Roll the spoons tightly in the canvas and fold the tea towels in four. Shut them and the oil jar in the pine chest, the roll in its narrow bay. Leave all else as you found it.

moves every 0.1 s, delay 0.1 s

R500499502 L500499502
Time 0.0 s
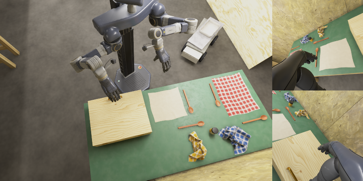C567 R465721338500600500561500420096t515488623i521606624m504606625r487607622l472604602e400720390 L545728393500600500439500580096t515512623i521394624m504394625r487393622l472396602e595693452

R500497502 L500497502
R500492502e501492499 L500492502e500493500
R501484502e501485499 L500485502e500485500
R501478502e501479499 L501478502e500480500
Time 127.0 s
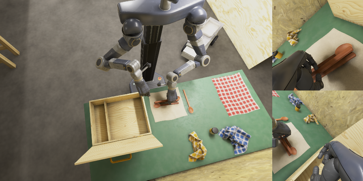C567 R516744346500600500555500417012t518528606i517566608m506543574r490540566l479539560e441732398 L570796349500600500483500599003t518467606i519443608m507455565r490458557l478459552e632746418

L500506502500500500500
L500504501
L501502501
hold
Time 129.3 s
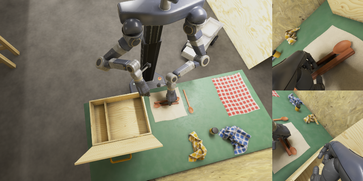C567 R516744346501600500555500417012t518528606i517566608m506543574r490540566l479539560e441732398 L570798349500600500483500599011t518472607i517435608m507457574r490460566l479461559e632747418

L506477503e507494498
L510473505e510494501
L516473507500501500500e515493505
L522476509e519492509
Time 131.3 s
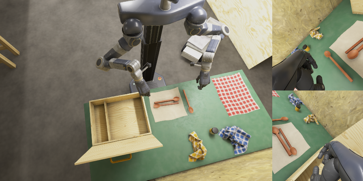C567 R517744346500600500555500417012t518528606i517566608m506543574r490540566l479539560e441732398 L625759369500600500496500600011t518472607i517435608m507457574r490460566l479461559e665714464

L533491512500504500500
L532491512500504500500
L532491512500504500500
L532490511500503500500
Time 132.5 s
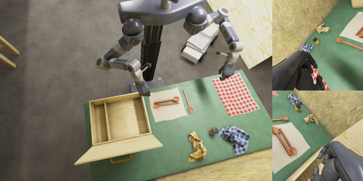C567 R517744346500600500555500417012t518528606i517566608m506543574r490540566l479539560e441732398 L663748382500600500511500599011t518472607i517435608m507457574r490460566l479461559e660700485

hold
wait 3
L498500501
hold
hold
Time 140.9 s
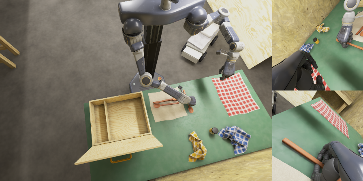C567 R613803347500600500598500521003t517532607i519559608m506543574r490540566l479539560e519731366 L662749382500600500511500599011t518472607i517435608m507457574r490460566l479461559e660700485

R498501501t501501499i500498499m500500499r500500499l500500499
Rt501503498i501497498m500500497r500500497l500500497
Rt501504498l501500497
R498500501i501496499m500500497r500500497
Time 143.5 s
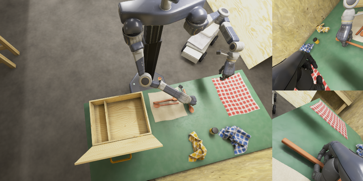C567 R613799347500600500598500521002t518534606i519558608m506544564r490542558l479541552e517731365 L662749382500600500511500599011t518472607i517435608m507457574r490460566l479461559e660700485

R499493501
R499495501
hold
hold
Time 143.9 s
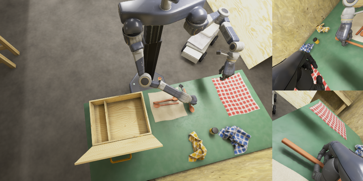C567 R613797347500600500598500521002t518534606i519558608m506544564r490542558l479541552e517730364 L662749382500600500511500599011t518472607i517435608m507457574r490460566l479461559e660700485

R498493500500501499500
R496486500500504499500
R495480500500506500500
R494476500500507500500
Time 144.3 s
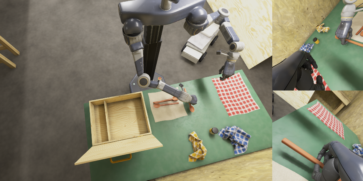C567 R612794347501600500598499518002t518534606i519558608m506544564r490542558l479541552e514730364 L663749382500600500511500599011t518472607i517435608m507457574r490460566l479461559e660700485

R493476499500508500500e487493491
R491480499500509500500
R490485500501511500500
R488490500501513500500
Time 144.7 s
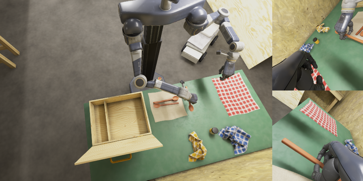C567 R609784346501600500600499502002t518534606i519558608m506544564r490542558l479541552e507728360 L662749382500600500511500599011t518472607i517435608m507457574r490460566l479461559e660700485

R486495499500513500500
R485497499500513500500
R485498499500514500500
R485499499500514500500
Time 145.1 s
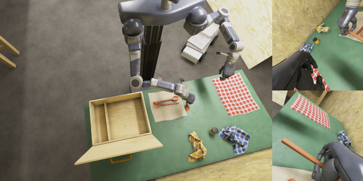C567 R603782346501600500598499482002t518534606i519558608m506544564r490542558l479541552e499731361 L662749382500600500511500599011t518472607i517435608m507457574r490460566l479461559e660700485

R485499499500513500500i501495497r499501499e488504503
R485499499500513501500
R485499499500513501500
R485499499500513500500
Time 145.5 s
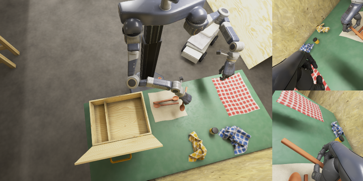C567 R597782345500600500593500463002t518534606i519558608m506544564r490542557l479542552e494734363 L662749382500600500511500599011t518472607i517435608m507457574r490460566l479461559e660700485

R485499499500513500500
R485499499500514500500
R485499498500514500500
R485499499500513500500
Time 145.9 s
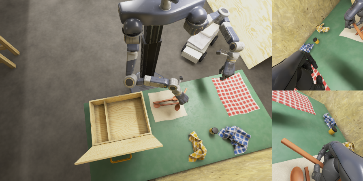C567 R591782344501600500584500446002t518534606i519558608m506544564r490542557l479542552e491737366 L662749382500600500511500599011t518472607i517435608m507457574r490460566l479461559e660700485

R485499499500513500500
R485499499500513500500
R485499499500513501500e495505506
R484499499500513501500e496504506
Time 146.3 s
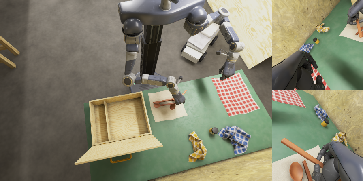C567 R585782343501600500572499431002t518534606i519558608m506544564r490542557l479542552e488741371 L662749382500600500511500599011t518472607i517435608m507457574r490460566l479461559e660700485

R485499499500513500500e497506507
R485499499500514500500e497507508
R485499499500514500500
R485499499500513500500
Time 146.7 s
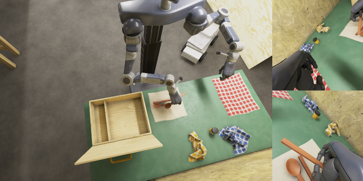C567 R579781342501600500556500417002t518534606i519558608m506544564r490542557l479542552e486744374 L662749382500600500511500599011t518472607i517435608m507457574r490460566l479461559e660700485

R485500499500513501500
R485500498500513501500
R485501499500513500500
R485504499500513500500
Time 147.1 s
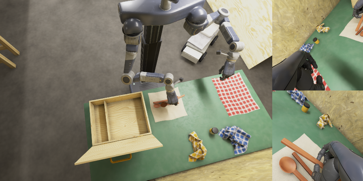C567 R572782341500600500536500407002t518534606i519558608m506544564r490542557l479542552e486747379 L662749382500600500511500599011t518472607i517435608m507457574r490460566l479461559e660700485

R486509500500511500500
R487513499500510500500e497505509
R487518500500509500500e496505510
R488521499500508500500
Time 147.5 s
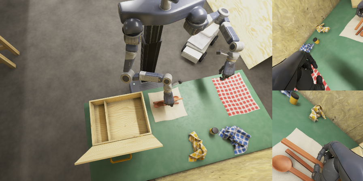C567 R567786341501600500522500403002t518534606i519558608m506544564r490542557l479542552e485749382 L662749382500600500511500599011t518472607i517435608m507457574r490460566l479461559e660700485

R490519500500506500500
R493513500500504500500
R496506501
R498502501
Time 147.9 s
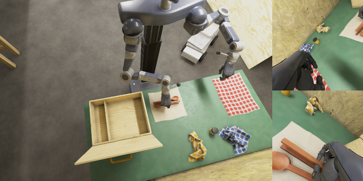C567 R564793340501600501514500401002t518534606i519558608m506544564r490542557l479542552e483752387 L662749382500600500511500599011t518472607i517435608m507457574r490460566l479461559e660700485

hold
hold
R499501501
R499502500
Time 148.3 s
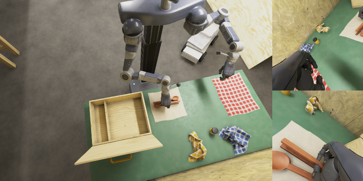C567 R564794340501600501515500401002t518534606i519558608m506544564r490542557l479542552e483752387 L662749382500600500511500599011t518472607i517435608m507457574r490460566l479461559e660700485

R499504500
R499505501499500500500
R499505501
R499505500499501501500
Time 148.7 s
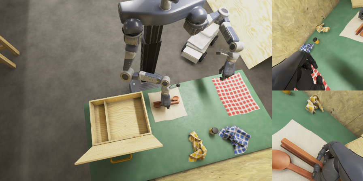C567 R564796340500600500515500401002t518534606i519558608m506544564r490542557l479542552e483752388 L662749382500600500511500599011t518472607i517435608m507457574r490460566l479461559e660700485

R499504500
R500503501
hold
R499500501
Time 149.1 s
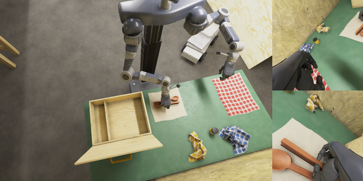C567 R564798340499600499514499401002t518534606i519558608m506544564r490542557l479542552e484752388 L662749382500600500511500599011t518472607i517435608m507457574r490460566l479461559e660700485

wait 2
R499500500
R499501500
R499501501
hold
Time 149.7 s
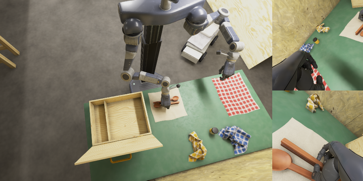C567 R564798340499600499514499401002t518534606i519558608m506544564r490542557l479542552e484752388 L662749382500600500511500599011t518472607i517435608m507457574r490460566l479461559e660700485

hold
hold
hold
Rt500501500i500498499
Rt500499500i500499500
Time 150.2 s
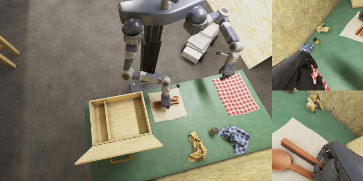C567 R564798340499600499514500401002t518534606i519558608m506544564r490542557l479542552e484752388 L662749382500600500511500599011t518472607i517435608m507457574r490460566l479461559e660700485

Rt500498500i500502500
Rt500497500i500503500
Rt500497500i500503500
Ri500502500
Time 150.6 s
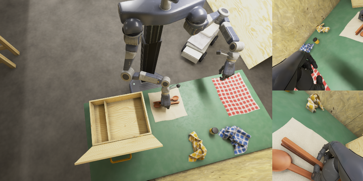C567 R564798340499600499514500401005t518532606i519559608m506544564r490542557l479542552e484752388 L662749382500600500511500599011t518472607i517435608m507457574r490460566l479461559e660700485

hold
Rt500498501
hold
Rt500498501
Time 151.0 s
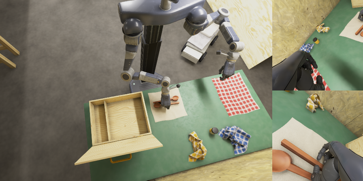C567 R564798340499600500514500401008t518530606i519561608m506544564r490542557l479542552e484752388 L662749382500600500511500599011t518472607i517435608m507457574r490460566l479461559e660700485

hold
hold
R498501501
R499495499t500501500i499501500m500499503r500500502l500499502
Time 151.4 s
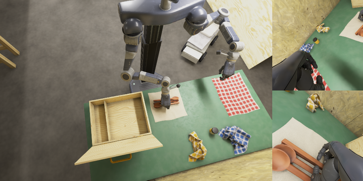C567 R564798340499600500514500401009t518529607i519561608m506544564r490542557l479542552e484752388 L662749382500600500511500599011t518472607i517435608m507457574r490460566l479461559e660700485

R498488498t500502500i499502500m500500506r500500504l500498504
R497481496m500500506r500500504l500499503e498495491
R495477493m500500506r500498505l500500503e497494489
R492478489500499498500m500500504l500500503e493495493
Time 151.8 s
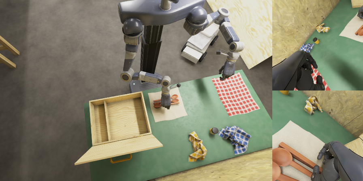C567 R564792339500600499514499401008t518530607i518563608m506544570r490542561l478540556e484751387 L662749382500600500511500599011t518472607i517435608m507457574r490460566l479461559e660700485

R489482486499497497500m500500503r500498504l500500502e489496497
R486484483499497496500r500500502
R485485481499497496500l501500501
R485486480498497496500r500500501
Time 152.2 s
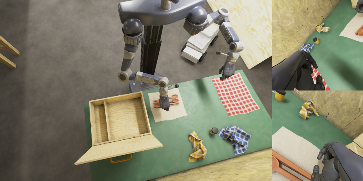C567 R559785332504600498517498402008t518531607i518563608m506544574r490540565l478540558e480750385 L662749382500600500511500599011t518472607i517435608m507457574r490460566l479461559e660700485

R485487480498497497500
R484487480499497497500l500499501
R484487480499497496500m500500501
R487489484499497497500
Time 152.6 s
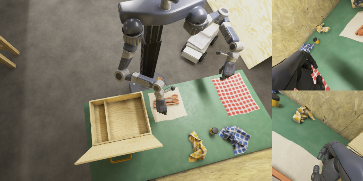C567 R553779323509600497522495403008t518531607i518563608m506544574r490540566l478539559e474748385 L662749382500600500511500599011t518472607i517435608m507457574r490460566l479461559e660700485

R491492489499498498500e491494496
R495496495l501500500
hold
hold
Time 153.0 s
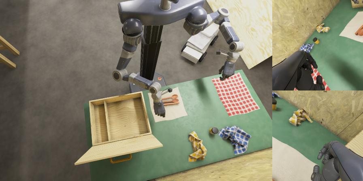C567 R550776318512599496524493403008t518531607i518563608m506544574r490540566l479539559e470746384 L662749382500600500511500599011t518472607i517435608m507457574r490460566l479461559e660700485

R499499501
hold
Rt500499501i499501502
Rt500493509i498509511m499501511r500499505l500499501
Rt501478517i500525517m498510532r499502525l501497515
Rt498465515i502536513m497539547r497527550l499509538
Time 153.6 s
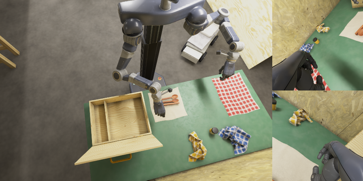C567 R550776318512599496524493403015t518527612i517569616m506544581r490539569l479538560e470746384 L662749382500600500511500599011t518472607i517435608m507457574r490460566l479461559e660700485

Rt500467508i503530505m498559538r498561548l494541547
Rt498478500i504515500m500544519r499560529l491562529
Rt498490499i503506499m501525502r500536506l494552506
Rm500511499r500515498l499526495
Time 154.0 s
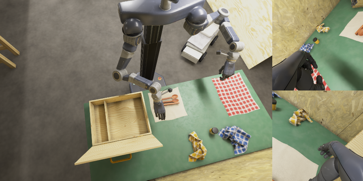C567 R550776318512599496524493403095t517490624i520604625m504597626r488596623l472585610e470746384 L662749382500600500511500599011t518472607i517435608m507457574r490460566l479461559e660700485

Rm500508499r500508499l501510496
Rl500506497
Rl500504498 Lt500501501i500498503m500500502
Lt500509510i498488512m499501513r500501506l500500502
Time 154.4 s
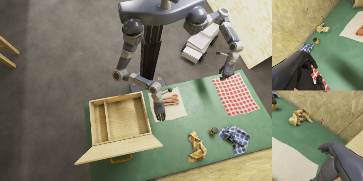C567 R550776318512599496524493403096t515488623i521606624m504606625r488607622l472602603e470746384 L662749382500600500511500599011t518472607i517434608m507457574r490460566l479461559e660700485

Lt501524517i500473517m498486536r499495532l501503517
Lt500532515i504465512m498454547r497466553l498486542
Lt500530507i504476505m498439536r498443547l493451545
Lt497518500i504487499m500458516r499445524l492437526
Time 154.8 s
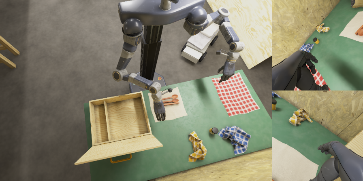C567 R550776318512599496524493403096t515488623i521606624m504606625r488607622l472604602e470746384 L662749382500600500511500599081t518504625i519398625m504419624r488432619l477448602e660700485

Lt497508498m500477501r500468505l494453503
Lm500490499r500483498l499478494
Lm500493499r500491498l500491495
hold
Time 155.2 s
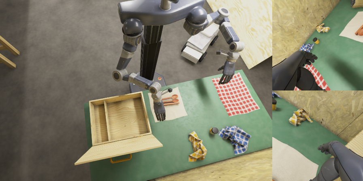C567 R550776318512599496524493403096t515488623i521606624m504606625r488607622l472604602e470746384 L662749382500600500511500599096t515511623i521394624m504394625r488395622l472399604e660700485

Lt500501500l500497498
hold
hold
hold
